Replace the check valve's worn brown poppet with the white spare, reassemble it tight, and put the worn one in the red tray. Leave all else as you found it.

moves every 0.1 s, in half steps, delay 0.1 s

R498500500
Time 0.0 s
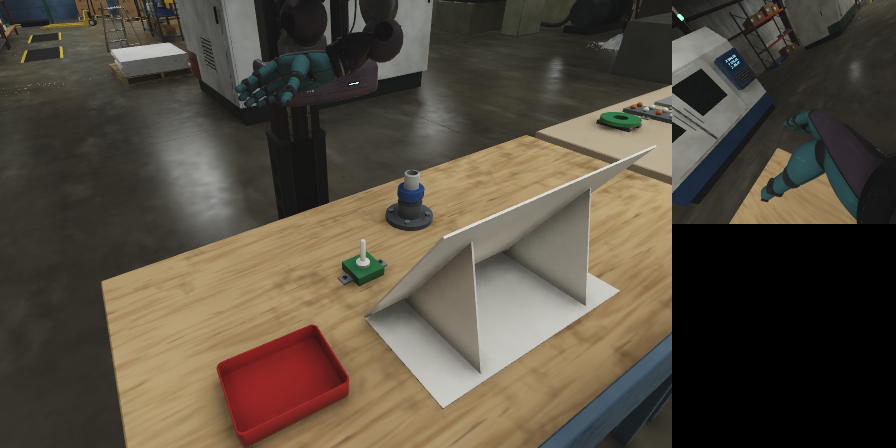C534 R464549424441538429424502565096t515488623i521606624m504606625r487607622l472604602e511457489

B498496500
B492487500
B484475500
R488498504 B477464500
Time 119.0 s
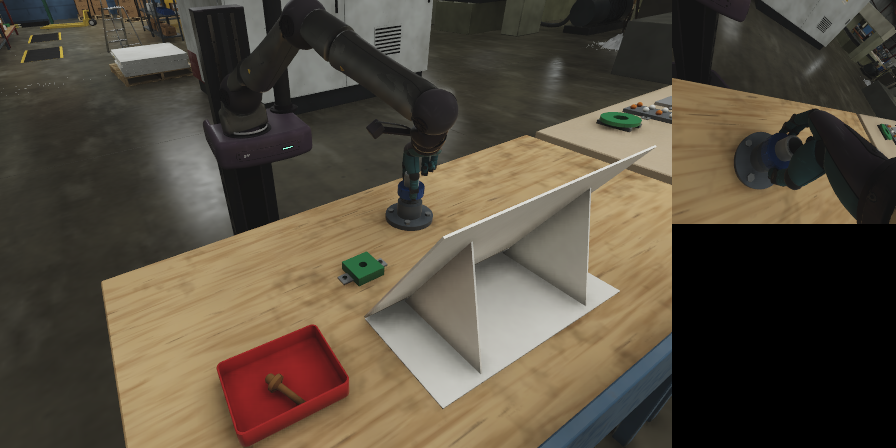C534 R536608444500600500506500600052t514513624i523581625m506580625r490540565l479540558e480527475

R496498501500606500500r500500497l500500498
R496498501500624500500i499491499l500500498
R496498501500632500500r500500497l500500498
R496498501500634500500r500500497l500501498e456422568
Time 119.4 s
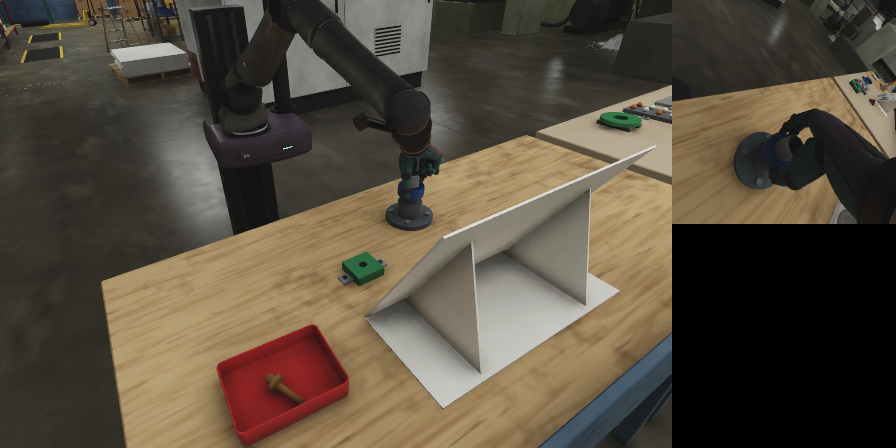C534 R536609444500600500553500585051t514513624i524580625m507579625r490540561l479540555e474518479

R496498501500634498500
R496498501500634498500t503515498m500493499r500501497l500501498
R496498501500634498500
R496498501500634500500e501460599
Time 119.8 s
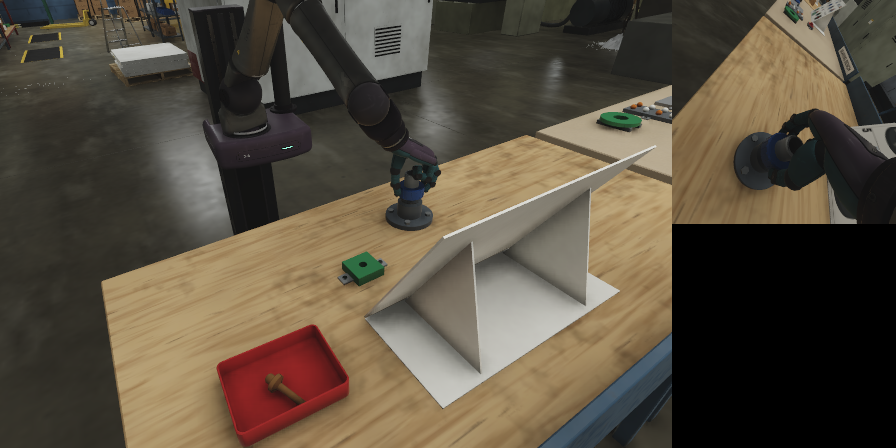C534 R536609444500600500597500524051t514513624i524579625m507579625r490540558l478541553e467506491

R496500503498624500500r500501499l500501499
R496500503498610500500
R496500503498596498500
R496500503498590498500r499501499
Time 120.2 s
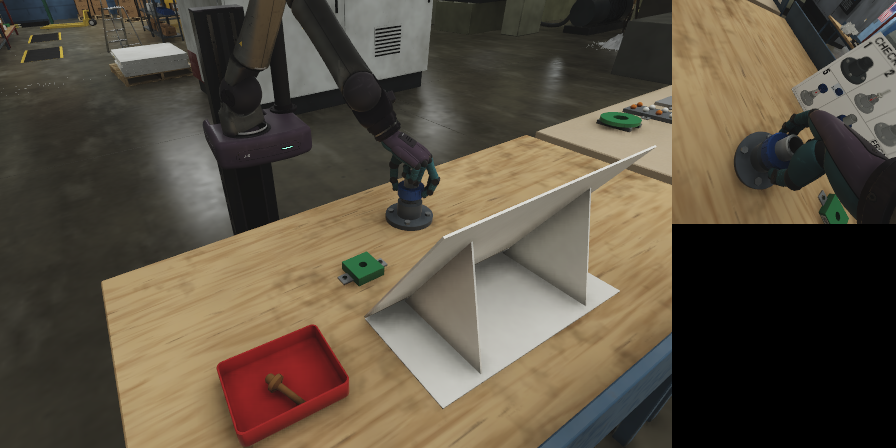C534 R536609444499600501588501453051t515513624i524579625m507579625r490541557l478542551e469500507

R498500502498588500500e612566656
R498500502498588500500
R498498502498594500500
R500498502498604500500e622676657
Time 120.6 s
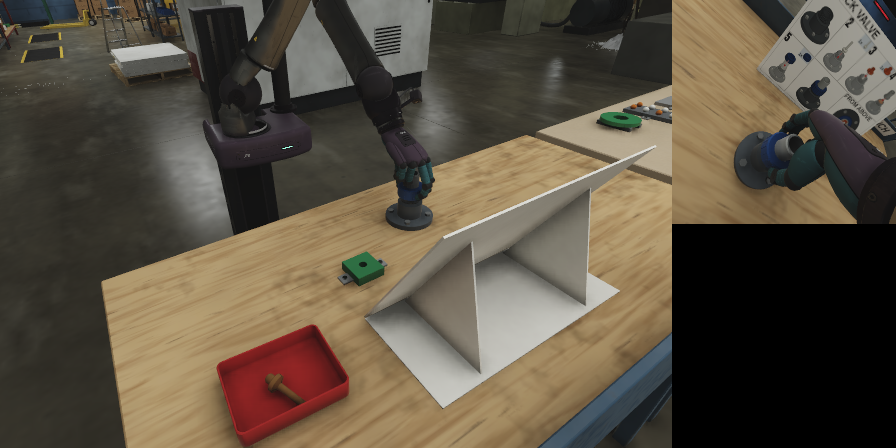C534 R536609444500600501553501415051t515513624i524579625m507579625r490542556l478542551e485508530

R500496502498614500500
R502496502496624501500
R500498502496630501500
R500498502496632501500e561634466
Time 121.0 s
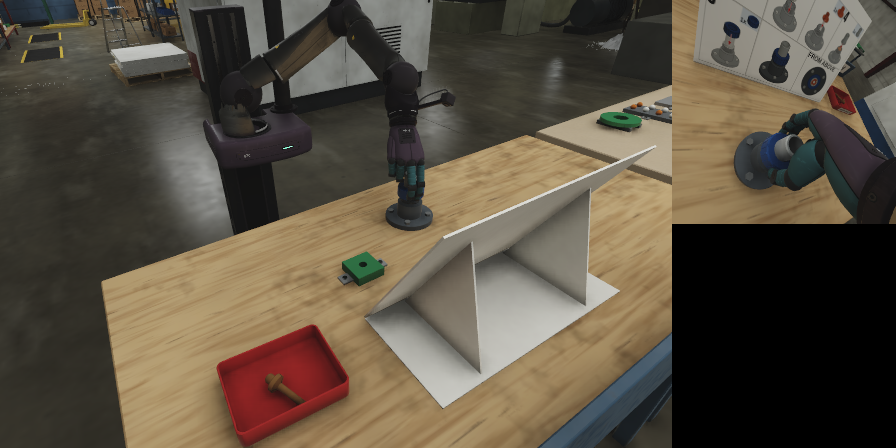C534 R536609444500600502493502400051t515513624i524579625m507579625r490542556l478542551e503537551

R500498500498634500500
R500498500498634500500e542574392
R500498500500618502500
R498498500500578502500t506516498r500501500
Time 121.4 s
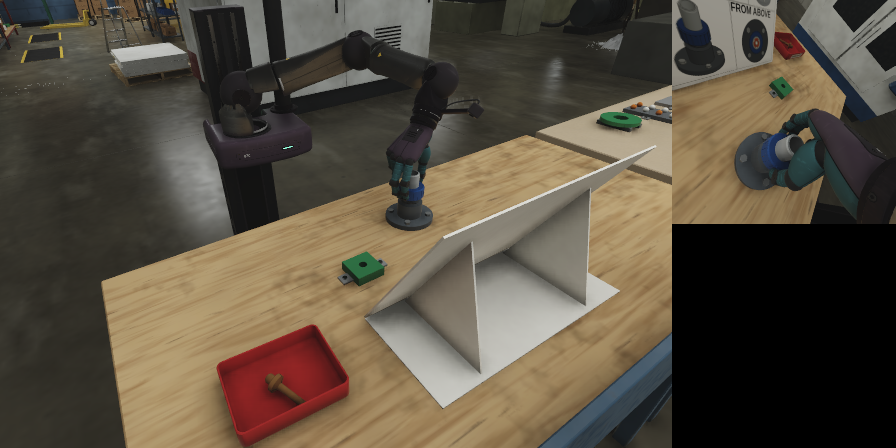C534 R536609444501600500425501433051t513513624i524579625m506579625r490542556l478542551e512556543

hold
hold
hold
hold
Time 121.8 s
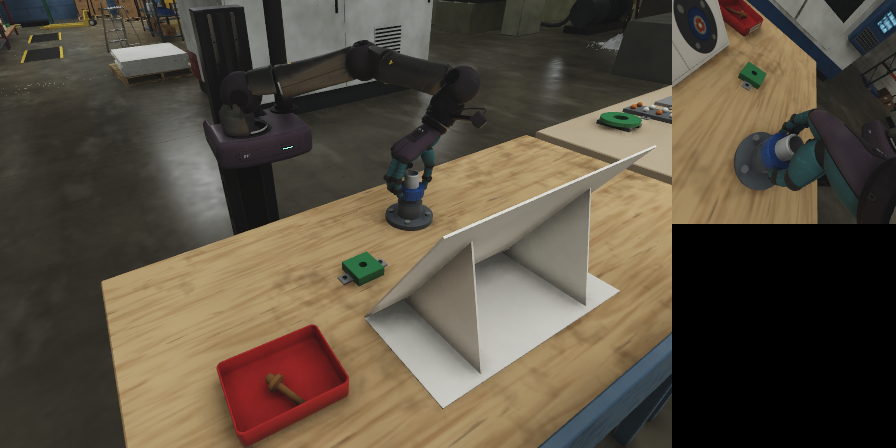C534 R536609444500600500408500462051t515513624i524579625m506579625r490543556l478542551e514559533

Rt503513499i499493500
R500498498500498500500t501505500i500497500m500497500
Rt500499500i500501500m500501500
R500498498500490500500t500497500i500503500m500503500
R500498500500454498500t501496500i500505500m500505500
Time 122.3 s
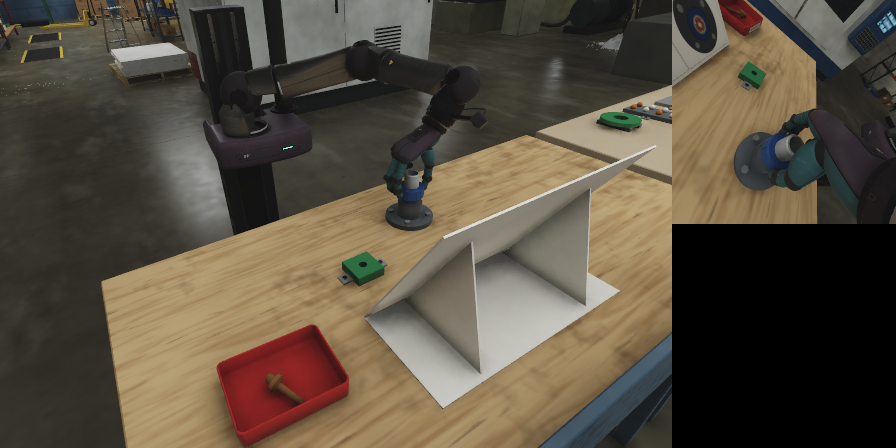C534 R536609444500600500408500462053t514512624i524580626m506579626r490543556l478542551e514559533

R498498500500414498500t501495500i500506500m500507500r500499502l501498502e484480590
R497496505498384500500t501497500i500504500m500505500r500498506l500499503
R496496503498372500500t500499500m500502500r500499505l501498505
R496496503498370500500r500499503l500499504
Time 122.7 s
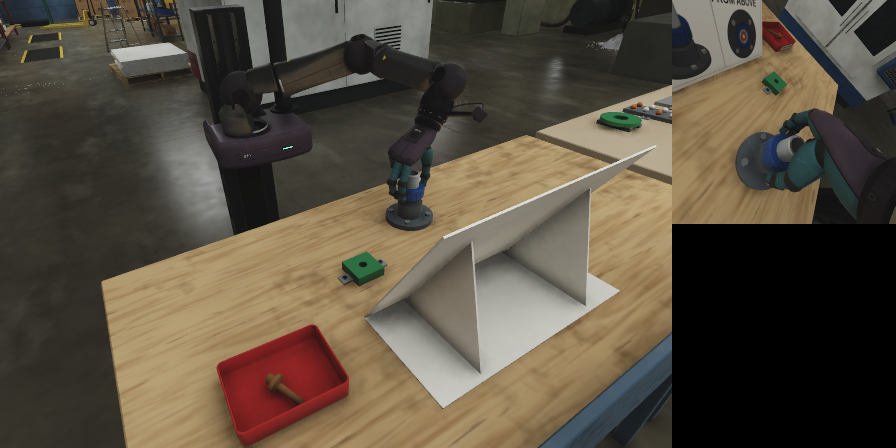C534 R536609444501600501430501429064t515507624i524586626m506586626r490541558l478541553e512555544

R496498501498370500500r500500502e441376536
R496500503498372500500r500500502l500500502
R494500503498376500500r500500502
R494500503498388498500r500500502l501500502
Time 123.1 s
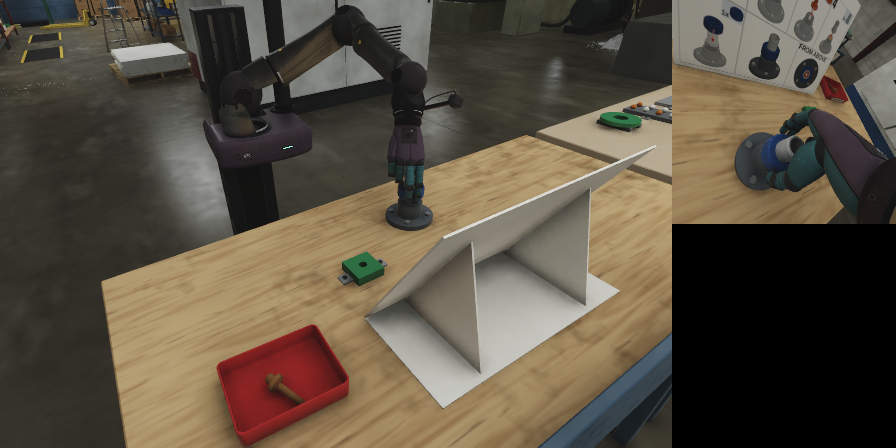C534 R536609444500600502498502400064t515507624i524586626m506586626r490541563l478540557e503536551

R496498501497400496500r500500502
R498494502497408496500
R500490502497412496500e383410346
R500488502498414498500r500499501e395442361
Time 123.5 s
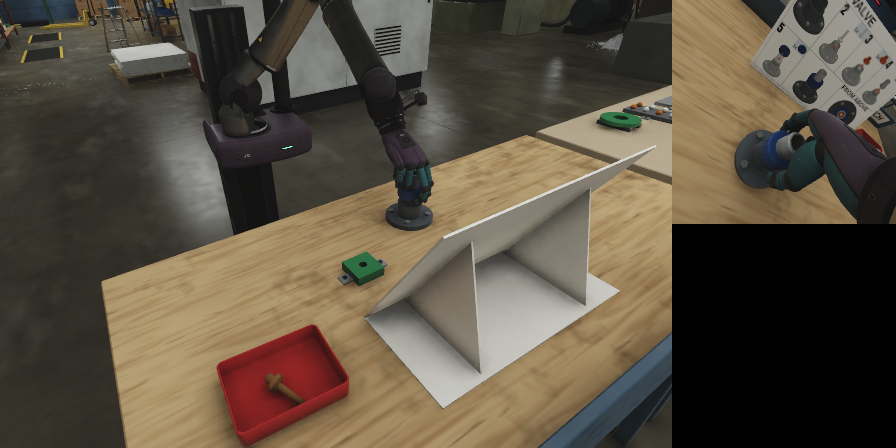C534 R535611444499600502556502417064t515507624i524586626m506586626r490541565l479540559e484508528

R500490502498414498500e414468378
R500492500500406498500e434490387
R500492500499390496500e457508393
R500494500501378496500
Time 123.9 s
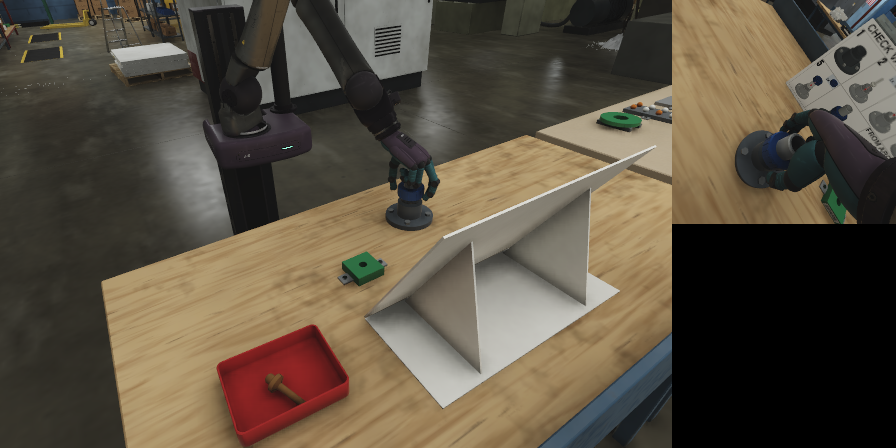C534 R536610444498600500590502456064t515507624i524586626m506586626r490540566l479540559e469500507

R500496500501370496500
R498498500502368498500
R496498501502368500500e531568414
R494500501502368502500
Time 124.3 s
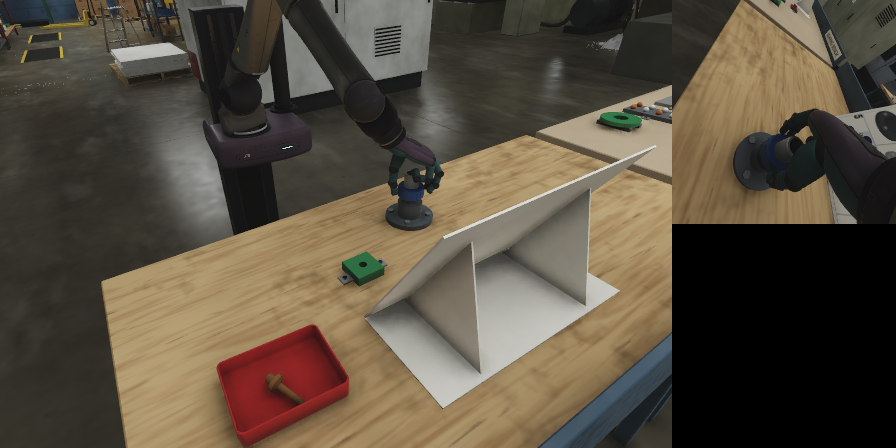C534 R537609444500600499596500527064t515507624i524586626m506586626r490540566l479540559e467506491

R494500501502368502500
R494500499502368502500
R494500499502368502500t500502500m500499500e562594454
R494500499502396502500t500513500i500489500m500488500
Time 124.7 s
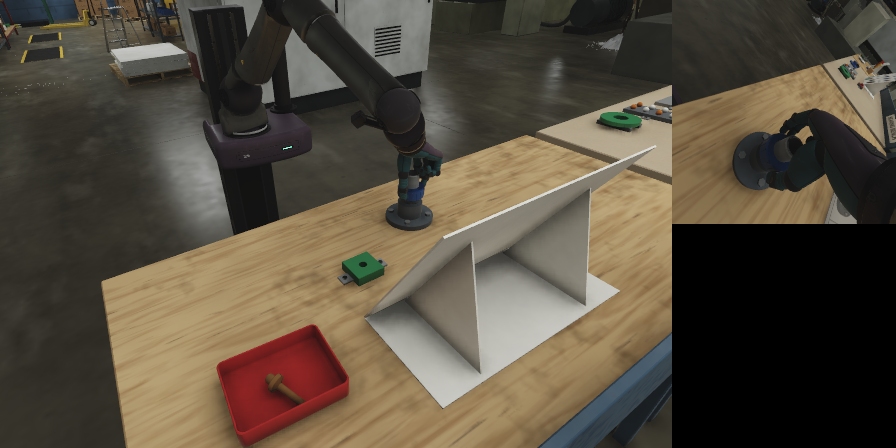C534 R536609444501600499550501587064t515507624i524586626m506586626r490540566l479540559e474518479

R494500503502438502500
R494500503500476502500t500511500i500489500m500488500
Rt500502500i499500500m500499499
R496500499500502502500t501509499i499499499m500497498r500501498l500500499
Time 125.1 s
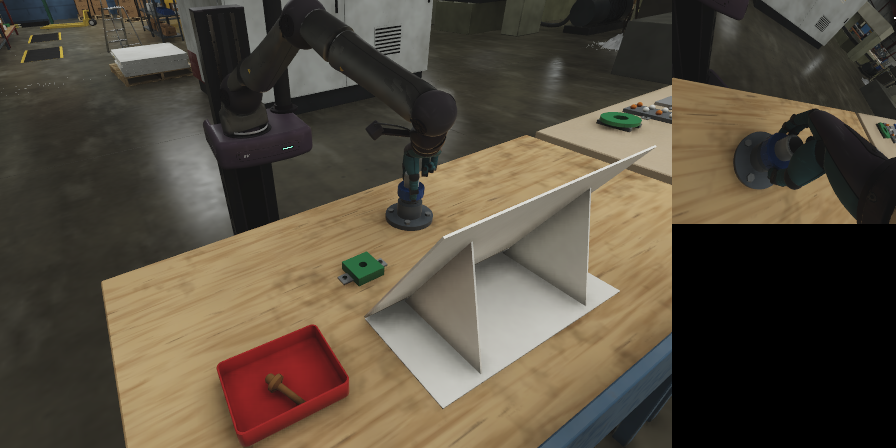C534 R536609444501600500506500600052t515513625i524580626m506580626r490540566l479540559e480527475

R496500499500504502500t501515498i499496499m500495498r500500497l500500497
R496500501500530500500t502515498i500494499m500493498
R496500503500570500500t502515498i499492499m500490498r500500497
R496498503500606500500r500500497l501501498
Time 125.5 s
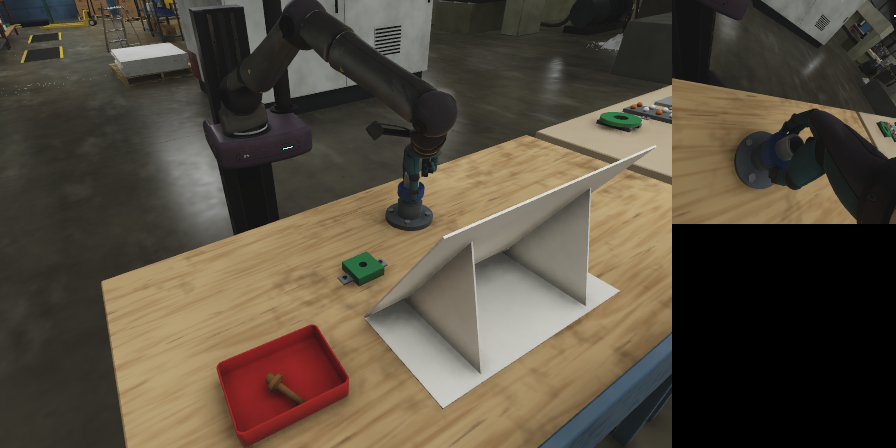C534 R536609444500600500510500599052t514514624i524581625m506581625r490540563l479540557e480527475

R496498503500624500500l501501498e450420542
R496498501500632500500m500492498r500500497l501501498
R496498501500634498500l500500498
R496498501500634498500e464428579
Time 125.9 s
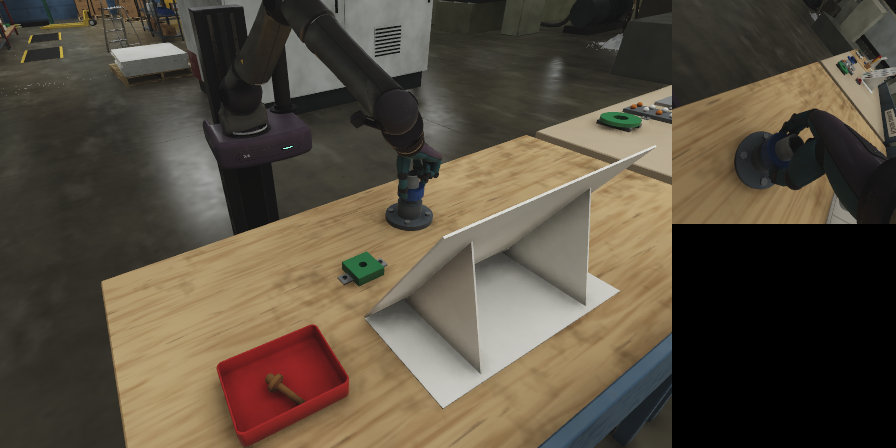C534 R536609444499600500568501573052t514514624i524580625m506580625r490540560l479541554e472515481

R496498501500634498500m500492499r500501497l500500498
R498498502500634498500
R496498503500634498500
R496500503498624498500t503516498r500501499l500501499
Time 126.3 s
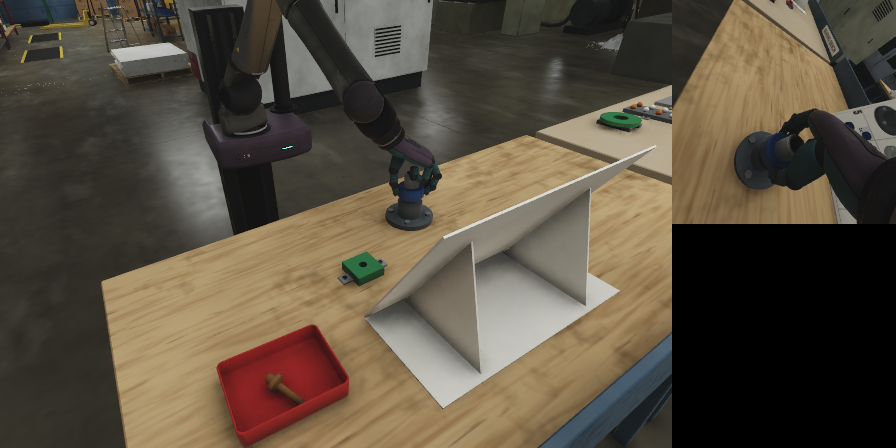C534 R536609444499600500600501504052t514513624i524580625m506579625r490541557l479541552e466503494

R496500501498608500500e545492606
R498500500498596500500
R498500502500588498500r499502499
R498500502498586498500
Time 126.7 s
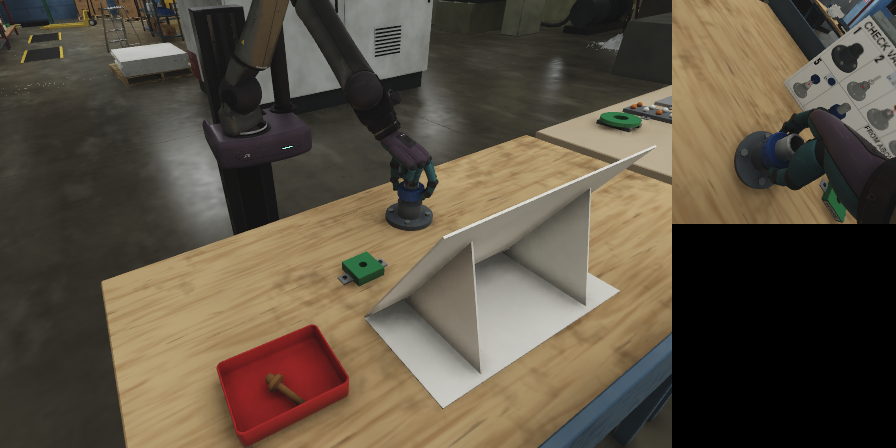C534 R536609444499600501581501442051t515514624i524580625m506580625r490542556l478542551e472501511

R498500502498586498500e619596665
R500500500498592500500
R500498502498602500500
R502496502496612501500
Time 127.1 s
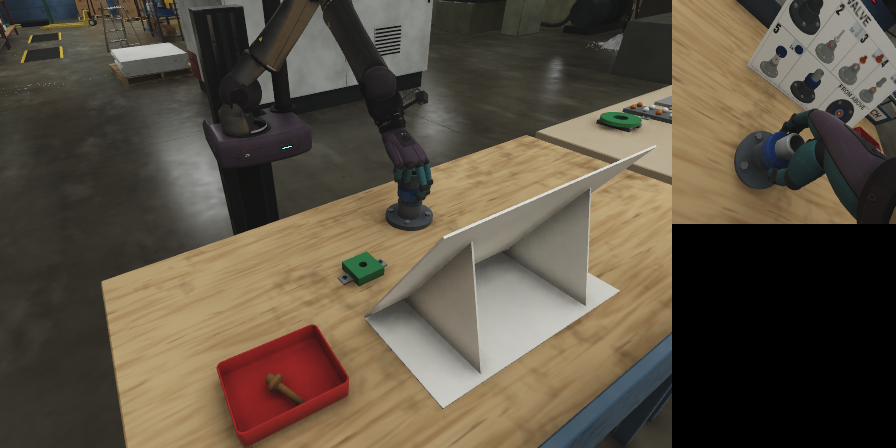C534 R535610444500600501543501410051t516514624i524580625m506579625r489543556l478542551e490513537

R502496502496622501500
R502498500496630501500
R500498500498632500500e562642470
R500498500498634500500
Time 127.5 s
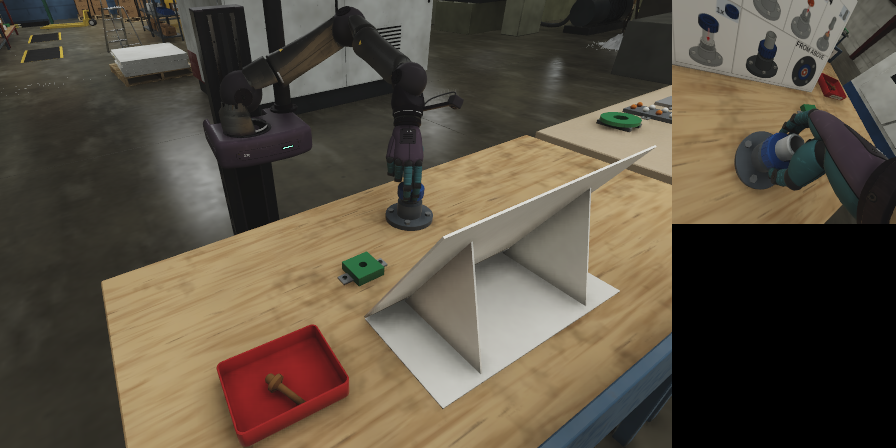C534 R536610444500600501476501403051t514513624i524580625m506579626r489543556l478542551e506543552

R500498500498634502500
R498498498498622502500
R498498498498582502500
hold
